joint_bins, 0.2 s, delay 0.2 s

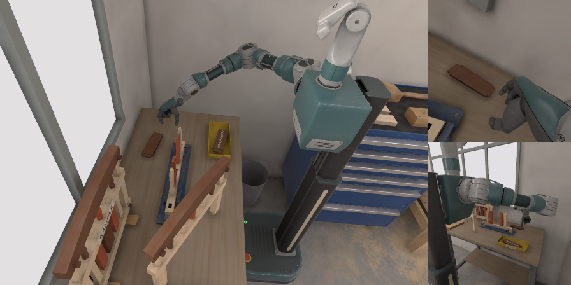R joints 68 56 -87 91 53 -49 58, 606 -246 81, -7 13 -99, 99 -13 -8, 36, tips 14 11 124, 15 82 125, 6 44 74, -10 40 66, -21 39 60. Torso joints 751. Base. Camera 428 756 951, -4 -72 -70, -99 -4 9

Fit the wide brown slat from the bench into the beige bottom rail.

128 120 125 117 122 132 131 96 128 128 128 128 128 128 128 128 128 128 128 128 128 128 128 128 128 128 128
